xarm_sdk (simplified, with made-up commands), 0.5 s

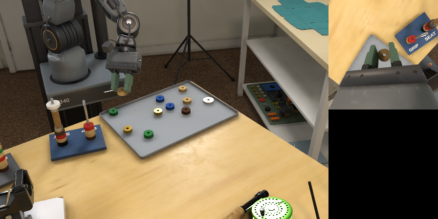R 453 110 191, 55 -35 -76, -55 -83 -1, 29. Base. Camera 1396 -92 729, -79 28 -55, 36 93 -4
arm.set_servo_cartesian([452.9, 110.3, 191.1, -179.5, -40.6, -33.7])
arm.set_gripper_position(261)
base.move(0.0, 0.0, 0.0)

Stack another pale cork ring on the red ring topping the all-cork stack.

arm.set_servo_cartesian([424.3, 3.3, 194.5, -180.2, -40.5, -51.4])
arm.set_gripper_position(210)
